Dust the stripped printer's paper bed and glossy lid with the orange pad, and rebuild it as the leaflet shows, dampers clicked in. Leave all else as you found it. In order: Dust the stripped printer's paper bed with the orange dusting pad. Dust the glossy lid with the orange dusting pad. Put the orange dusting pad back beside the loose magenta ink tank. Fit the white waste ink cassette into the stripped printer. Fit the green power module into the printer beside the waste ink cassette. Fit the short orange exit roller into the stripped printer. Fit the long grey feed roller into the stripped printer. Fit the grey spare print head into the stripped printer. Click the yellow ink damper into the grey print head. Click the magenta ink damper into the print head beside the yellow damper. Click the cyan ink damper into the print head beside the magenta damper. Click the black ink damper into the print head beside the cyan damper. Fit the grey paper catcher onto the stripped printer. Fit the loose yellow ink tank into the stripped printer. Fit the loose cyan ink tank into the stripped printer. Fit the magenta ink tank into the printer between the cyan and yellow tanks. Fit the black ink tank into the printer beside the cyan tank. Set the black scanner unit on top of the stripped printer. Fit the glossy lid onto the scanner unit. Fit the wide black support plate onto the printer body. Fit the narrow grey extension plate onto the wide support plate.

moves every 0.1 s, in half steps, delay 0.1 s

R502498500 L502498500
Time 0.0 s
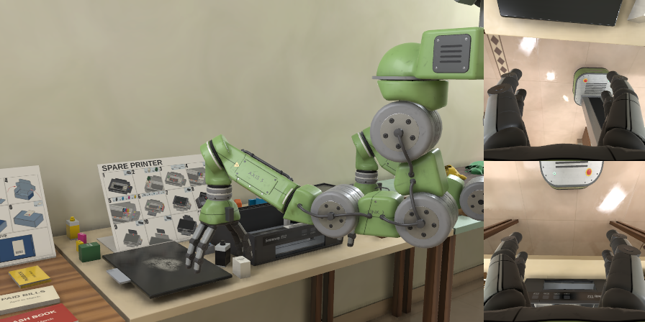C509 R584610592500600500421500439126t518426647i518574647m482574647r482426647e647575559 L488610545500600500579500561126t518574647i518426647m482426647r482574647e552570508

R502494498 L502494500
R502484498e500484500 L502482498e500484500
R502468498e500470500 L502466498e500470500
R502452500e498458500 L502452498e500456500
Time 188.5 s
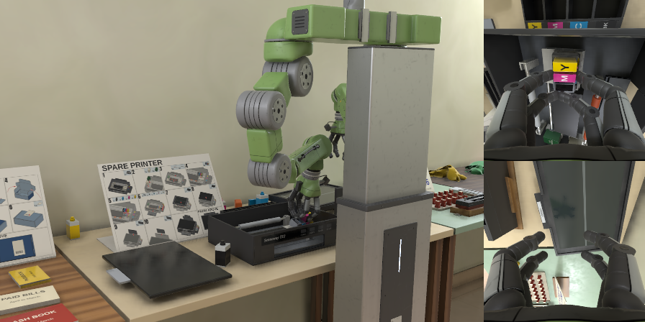C509 R600586783500600500442500582059t518463646i518537646m482536646r482463647e608551711 L549620675484596522555528421026t518521645i518479645m482485643r482495641e519566596

Lm500522490
hold
Lt500481492m500522490r500480486
Lt500482493i500526489m500520491r500482488
L500496500494498495500t500484494i500524490m500518492r500484489
L498494502485498491500i500523491m500518493r500484490e525506514
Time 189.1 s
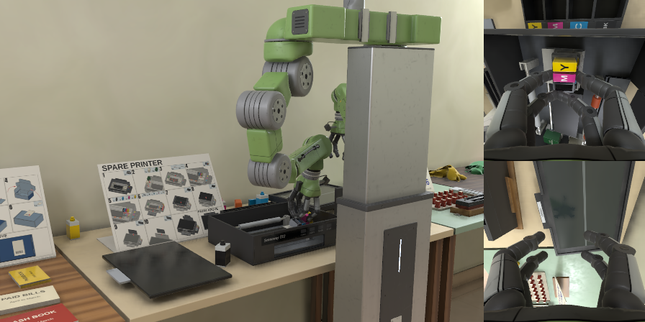C509 R600586783500600500442500582059t518463646i518537646m482536646r482463647e608551711 L549620675484596522555527421026t518520645i518479645m482484644r482494642e519566596

L498492504479498488500m500517493
L500494500481498488500t500485494r500485490
L500498500485500489500t500485495i500522492m500516493r500486491
L498506500487500491500i500521493m500516494
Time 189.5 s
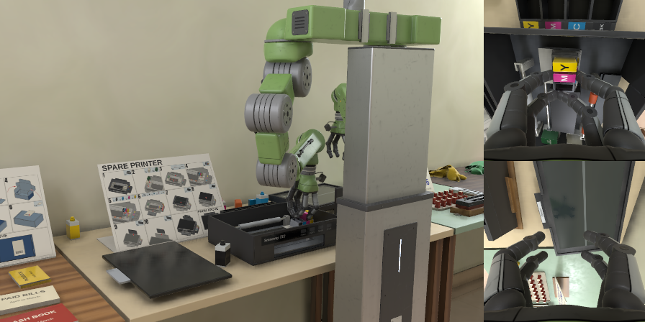C509 R600586783500600500442500582059t518463646i518537646m482536646r482463647e608551711 L549620676493599508557511419026t518521645i518479645m482484644r482495642e525566599

L496508504487500491500m500515494
L496508504489500491500t500486495i500520493r500487492
L496506504493500493500t500488496i500518494m500512496r500489494
Lt500490496i500516494m500510496r500491495
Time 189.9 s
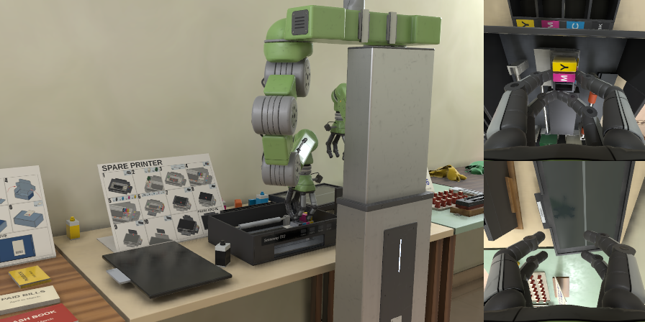C509 R600586783500600500442500582059t518463646i518537646m482536646r482463647e608551711 L548621677499600500558501418026t518521646i518478646m482484644r482495642e528566603

Lt500491497i500514495m500509497r500492496
Lt500492497i500513496m500507497r500494496
Li500512496
Lm500507498r500494497
Lt500490497i500514496m500509497r500492496
Lt500495499i500507498m500505499r500496498
Lt500501500i500501500m500500499r500500499
Li500499500m500499500r500501500
Lt500502500i500499500m500498500r500502500
Lt500502500i500498500m500498500r500502500
Lt500503500i500497500m500497500r500503500
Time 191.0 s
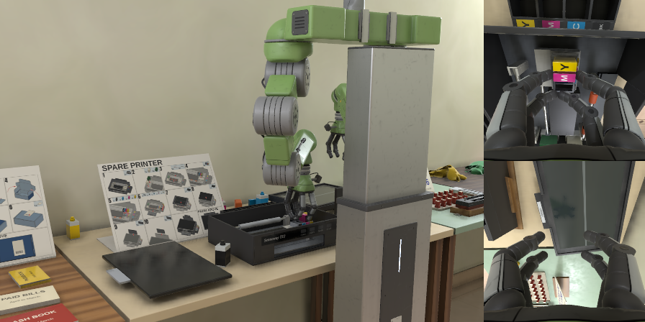C509 R600586783500600500442500582059t518463646i518537646m482536646r482463647e608551711 L548621677499600500558501418031t518523646i518476646m482481645r482497643e528566603

Lt500508500i500491500m500491501r500515502
Lt500509500i500491500m500489501r500524503
Lt500505500i500494500m500491501r500528503
Lt500501500i500499500m500495501r500521502
